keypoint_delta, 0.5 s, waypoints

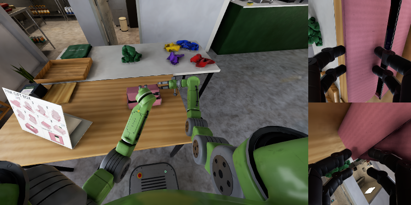R 52 587 608, -81 45 37, -57 -49 -66, 25, tips 18 -20 147, 18 21 146, -18 20 147, -18 -20 146. L -72 543 477, -14 68 72, 12 74 -67, 45, tips 19 31 147, 18 -31 147, -18 -30 147, -18 31 147. Base. Camera 1478, 0 80 59, 100 0 0

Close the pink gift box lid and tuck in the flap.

R499504500498498496503503502t500500500i500498500m500501500r500500500 L501510497497492508499496500t500501500i500501500m500501500r500499500 B500500500
